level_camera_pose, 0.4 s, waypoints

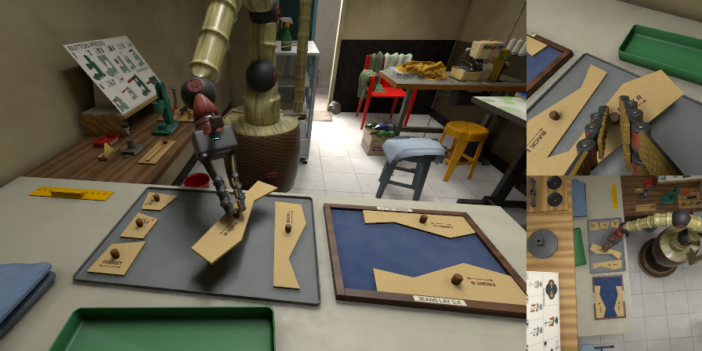R -65 360 429, 32 70 -64, -89 0 -45, 14. Camera 470, 0 55 84, 100 1 0
R484590357532570436411500455014

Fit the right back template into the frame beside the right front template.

R521590352506570429400500492000
